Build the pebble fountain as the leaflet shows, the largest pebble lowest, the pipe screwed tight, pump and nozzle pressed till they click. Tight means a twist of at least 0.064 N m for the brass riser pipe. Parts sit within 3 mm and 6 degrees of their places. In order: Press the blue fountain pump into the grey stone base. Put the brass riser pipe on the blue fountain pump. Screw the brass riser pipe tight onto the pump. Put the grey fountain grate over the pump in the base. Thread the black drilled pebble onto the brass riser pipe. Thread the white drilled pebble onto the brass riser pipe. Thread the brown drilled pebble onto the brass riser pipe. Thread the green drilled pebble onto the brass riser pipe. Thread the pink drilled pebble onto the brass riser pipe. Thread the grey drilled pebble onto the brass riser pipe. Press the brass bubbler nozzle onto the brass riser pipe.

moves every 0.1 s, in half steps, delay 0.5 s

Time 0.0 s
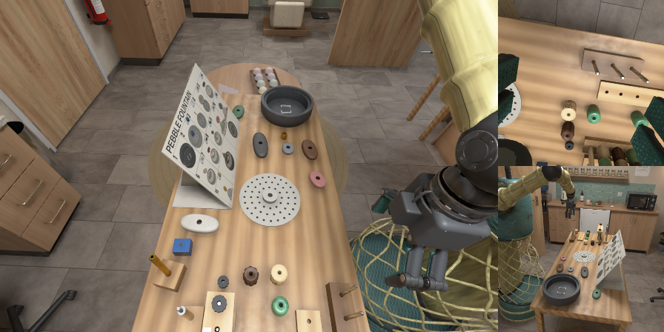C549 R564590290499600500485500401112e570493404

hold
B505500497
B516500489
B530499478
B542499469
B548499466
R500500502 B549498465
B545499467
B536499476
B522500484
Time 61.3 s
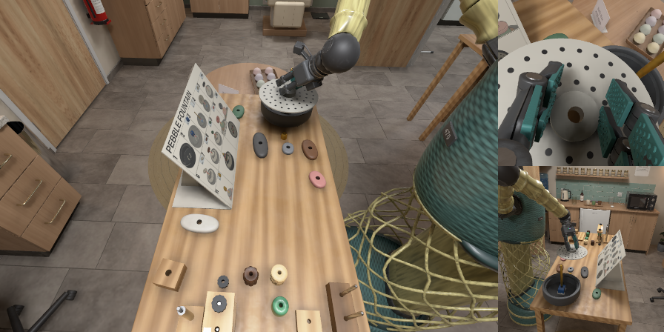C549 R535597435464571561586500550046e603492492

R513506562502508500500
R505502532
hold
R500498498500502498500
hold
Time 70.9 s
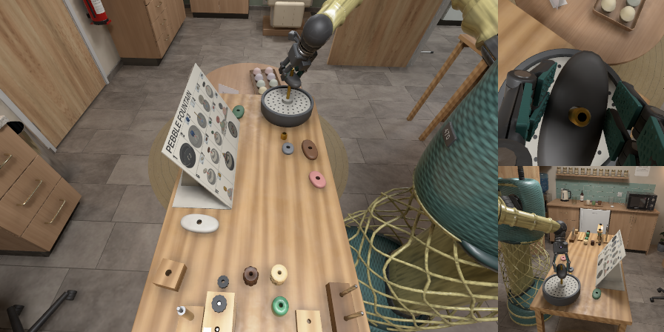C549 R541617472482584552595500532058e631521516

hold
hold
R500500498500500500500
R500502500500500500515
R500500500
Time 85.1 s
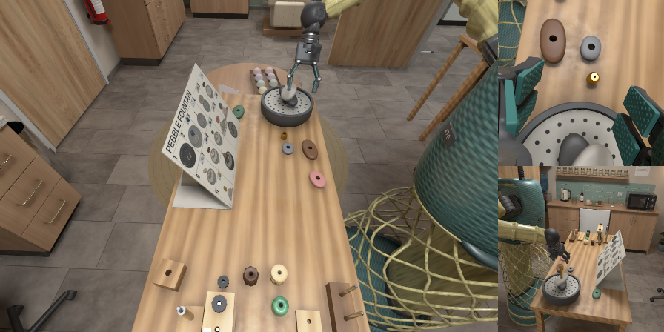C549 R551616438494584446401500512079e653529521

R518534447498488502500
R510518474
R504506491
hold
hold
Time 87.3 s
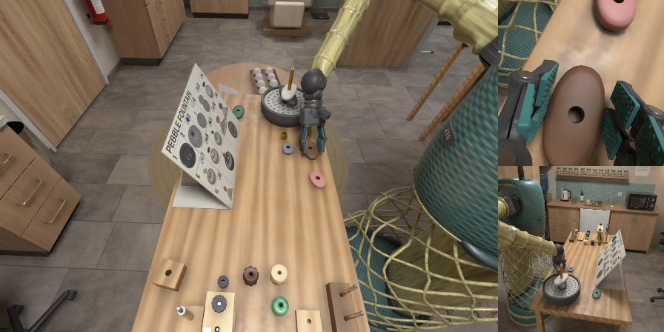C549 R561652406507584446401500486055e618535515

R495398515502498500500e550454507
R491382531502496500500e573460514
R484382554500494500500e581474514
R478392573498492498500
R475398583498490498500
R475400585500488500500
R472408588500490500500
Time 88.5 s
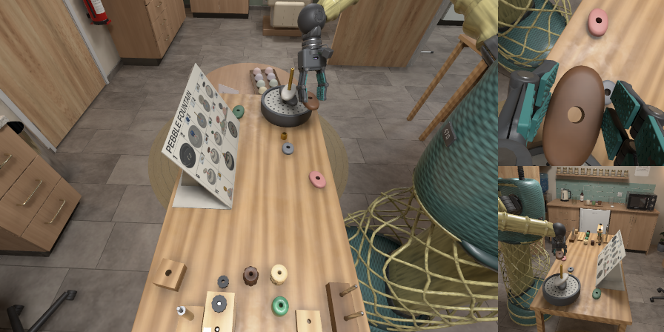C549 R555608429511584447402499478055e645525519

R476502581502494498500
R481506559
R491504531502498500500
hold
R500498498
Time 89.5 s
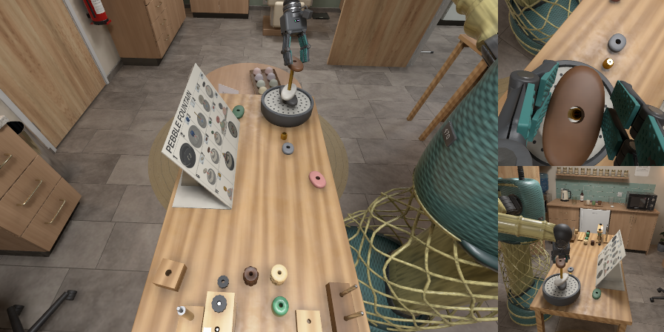C549 R544597467518584448405500468055e649525520

R497514495
R498524498
R500548498
R500574498
R500586500
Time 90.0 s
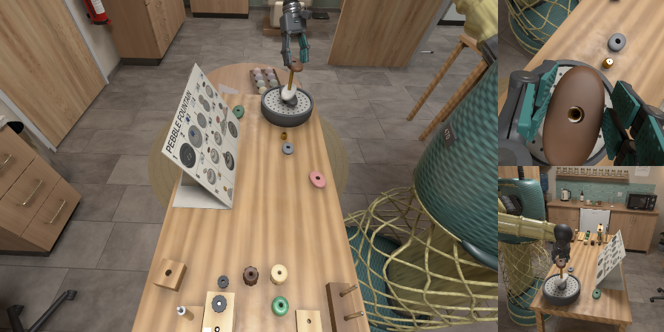C549 R543598467518584448405500468055e648525520

R500582500
R502556500
R500526498
R500506498
hold
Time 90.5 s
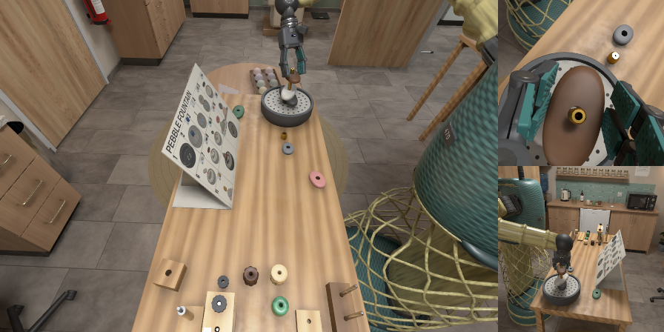C549 R543614467518584448405500468055e645529520

hold
hold
R500498498500500500515
hold
R500496498
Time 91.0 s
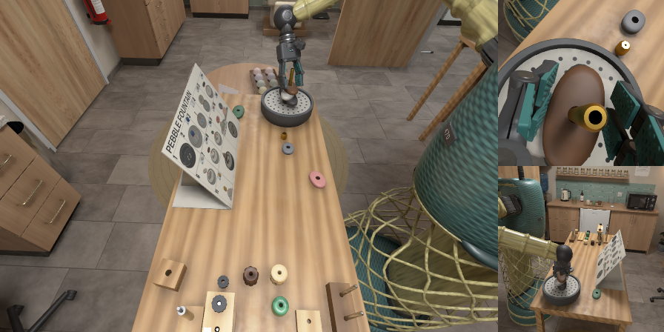C549 R543622467518584449405500468055e643531520

hold
hold
hold
R497470503
R493438511500502500505
R484416533500508500500
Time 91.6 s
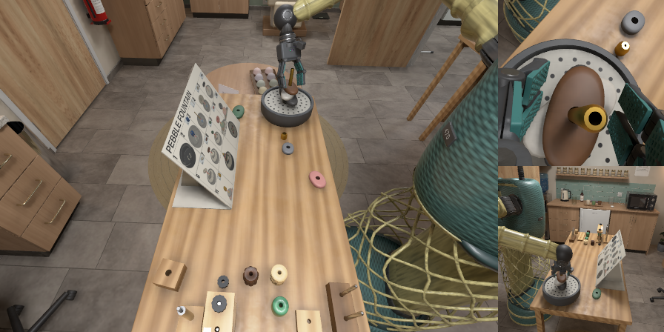C549 R544622467518584448405500468070e643531520

R471414549500514500504
R439428527500520500500
R410452490500522500500
R394490460500522498500
R393522445500522498500
R400552451502522500500
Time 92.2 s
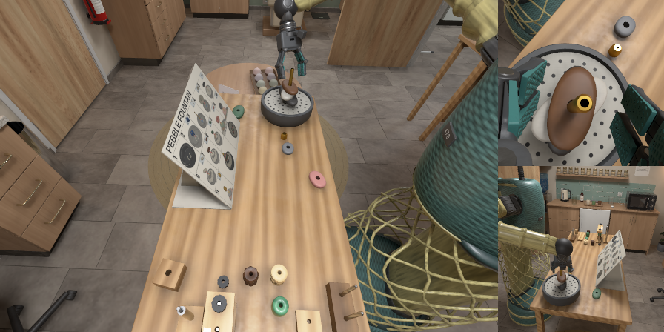C549 R542611471516584448404500470075e646529520

R409574467502520502500
R418592484500520502500
R423600489500520502500e425536479
R428600490500520502500e431538478
R435594489502518502500e435538477
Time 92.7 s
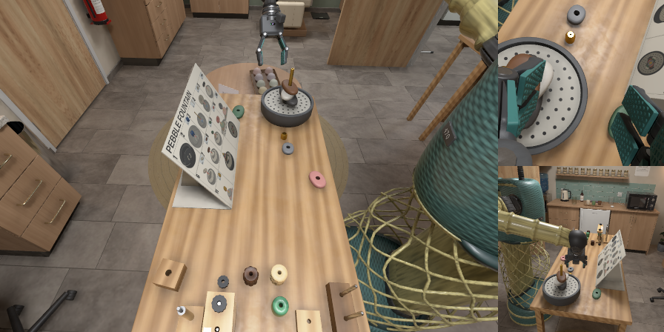C549 R516603467506584446400501491077e625523514

R448574493502514502500
R464552496502510502500
R484528498502506502500
hold
hold
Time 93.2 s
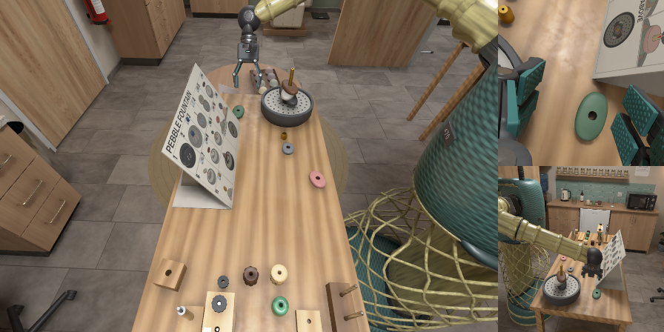C549 R497625463497584445400501507077e608530509

R500500498
hold
hold
R500532500500500500495
R498562500500498500493
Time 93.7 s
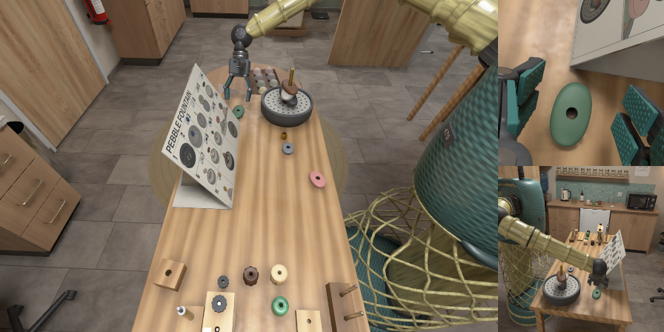C549 R489637463493584446401501515077e600536506

R498570500
R498556500500500500493
R503532497
R501512496502500502460
R500502498502500502460
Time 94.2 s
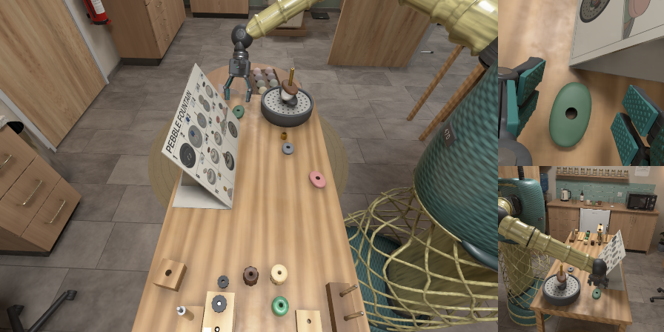C549 R489641462493584446401500514071e598540506

R500500500500500500460
R500500500500500500490
R498500500500500500490
R498500500500500500490
hold
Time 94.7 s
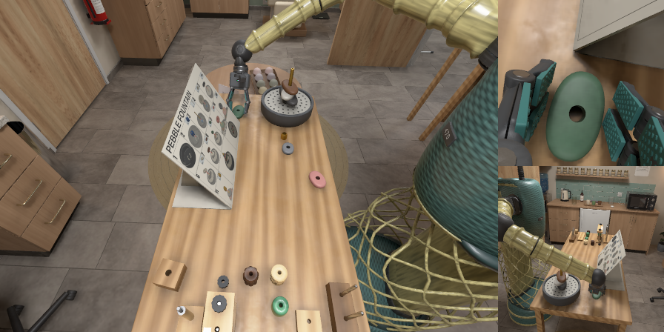C549 R488652463493584446401500514053e596544506

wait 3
R500472498
R502440498e512460503
R512408501500502500500
R527392500500504500500
R548392505500506498500
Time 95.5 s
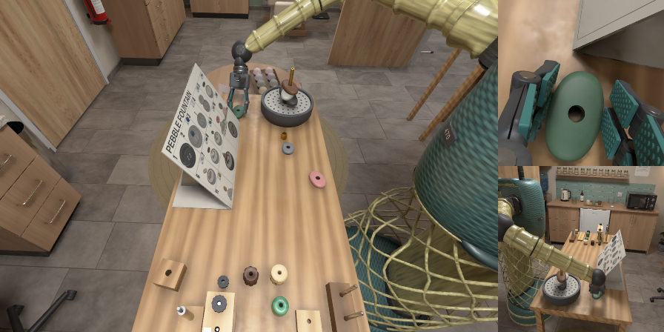C549 R488652463493584446401500514053e596545506

R567402505500508498500
R576408507498508500500
R581410506498508500500e603458527
R583410506498510498500
R585412505500510498500
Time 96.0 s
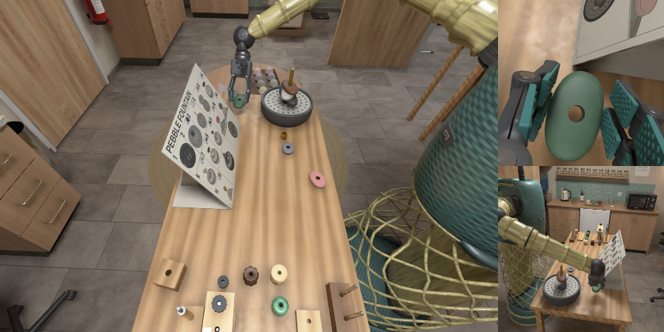C549 R491635463491584446401499516053e603534508

R591420506500510498500
R595432507498510498500
R595456507498510498500
R591482506498508498500
R572502506500506498500
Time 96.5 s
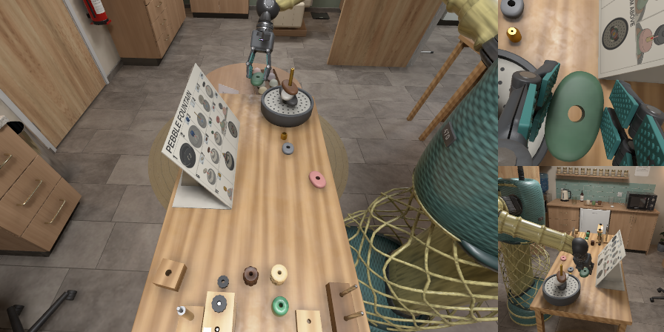C549 R513608465485584447403499525053e637521517

R551512503500504498500
R525510499
hold
hold
hold
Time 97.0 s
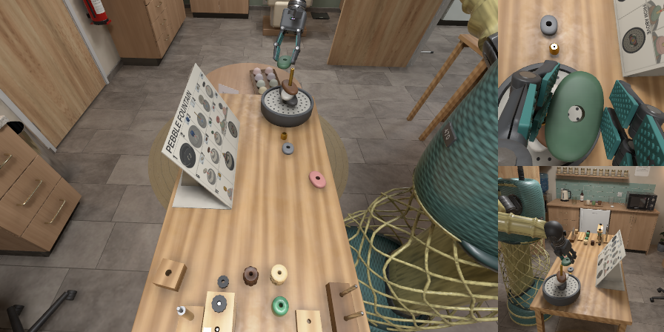C549 R538596467481584449406499535053e666528521

R500504500
R498510500
R498516500
R500524500
R500540498
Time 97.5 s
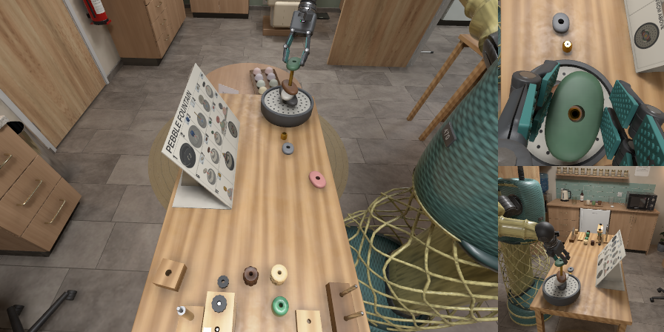C549 R542597467481584449407500536053e669530521

R500556498
R500564500
R500562500
R500542498
R500520498
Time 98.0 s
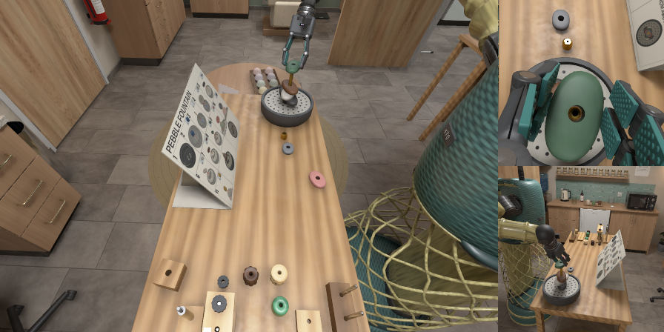C549 R542602467481584449407500536053e668531521

R502506498
hold
hold
R500498498500500500515
hold
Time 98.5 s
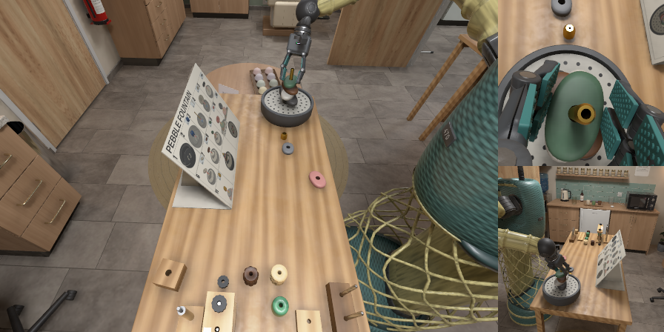C549 R542617467481584449407500536053e665533522

hold
hold
R498498500
hold
hold
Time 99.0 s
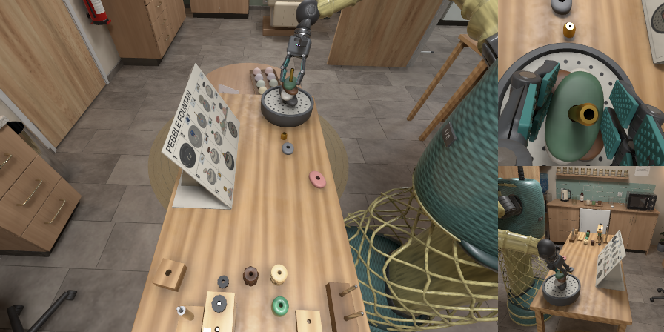C549 R542617467480584449407500536053e665533522

hold
R503474488500498500500
R507456471500494500500
R515476434500484500500
R521512398500476498503
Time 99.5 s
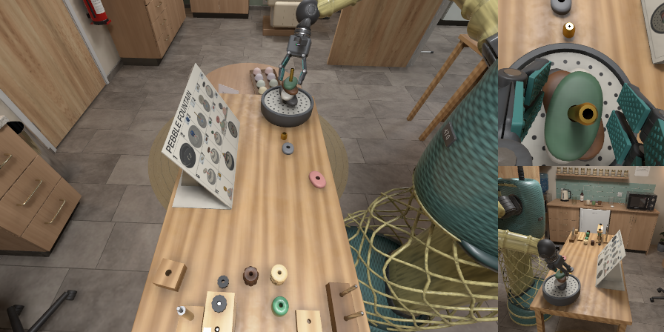C549 R542617467480584449407500536068e665533522

R524530382500472498500
R527534379500472500500
R527532381498472502500
R527532381498472500500
R527534381500470500500e397472477
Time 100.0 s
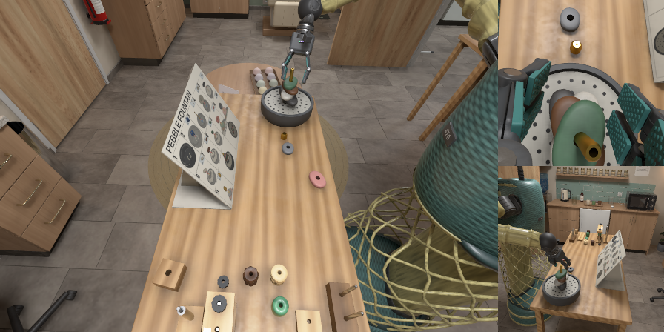C549 R544612457484584448404500528068e664531522

R527534379500470500500
R527532379498472500500
R527532381498472500503
R526532383498472500500
R524532382498472500500
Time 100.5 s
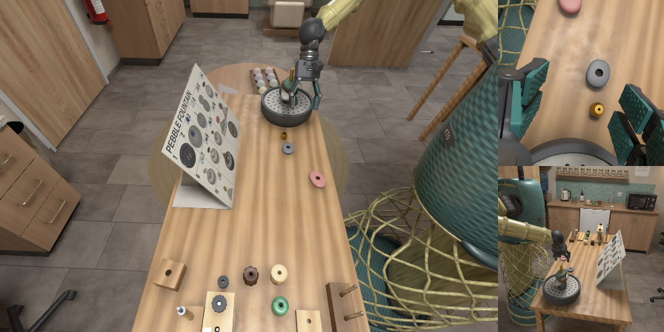C549 R552623422501584446400500499071e638523518

R524532384498472502500e372498432
R524530391500474502500e379500428
R521524415500480500500e405506438
R513516441498486500500e438508457
R504506472e472506479
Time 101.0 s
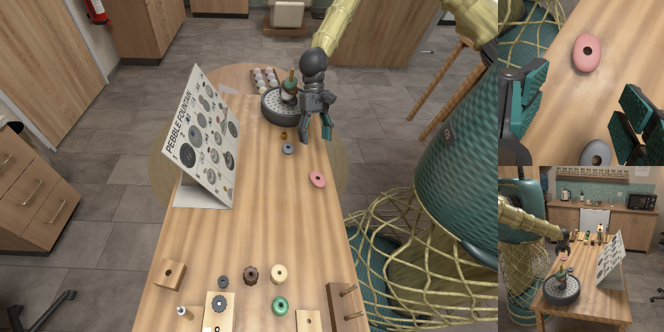C549 R558631393514584448403501475071e612520509

R502502492e493504496
Re502502502
hold
hold
hold
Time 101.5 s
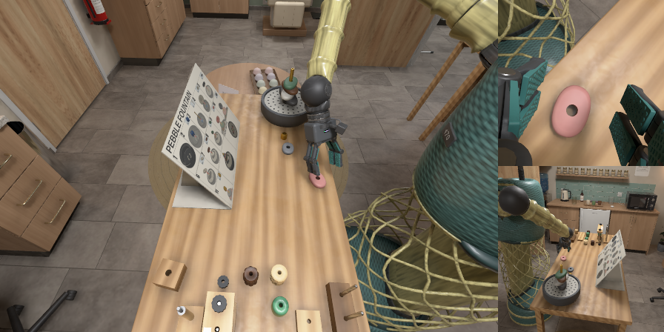C549 R563637371524584451410500457074e583520491

R500532498500506500495
R502562498500510500493
R502568498500508500500
R500554500500504500493
R500534498
R500516500502502502460
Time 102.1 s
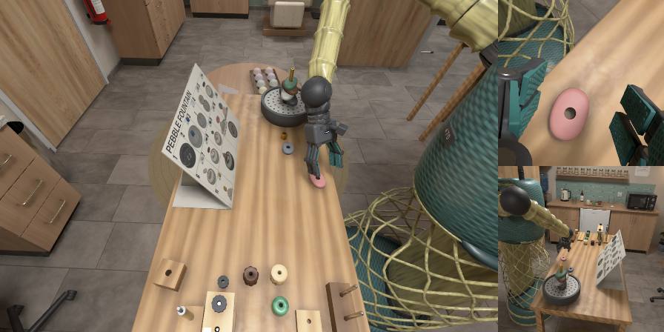C549 R563637371524584451410500457074e583520492

R500504500502502502460
R500500500500500500460
R500500500500500500490
R500500500500500500490
R500500498500500500490
